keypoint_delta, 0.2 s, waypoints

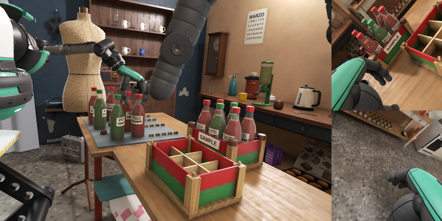R 57 9 120, -1 100 1, 100 1 -4, 96, tips 15 -12 123, 21 106 124, 4 106 125, -13 107 122, -28 104 102. L -111 140 804, 5 100 1, -99 5 -14, 44, tips 15 -18 125, 24 -76 126, 7 -77 125, -10 -40 66, -22 -39 60. Base. Camera 368, 1 21 98, 100 -6 0

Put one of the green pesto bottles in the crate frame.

R500499499501502501501500501t500500500i500500500m500500500r500500500 L449475585493500513503501486t500500500m500500500r500500500l501500499 B500500500
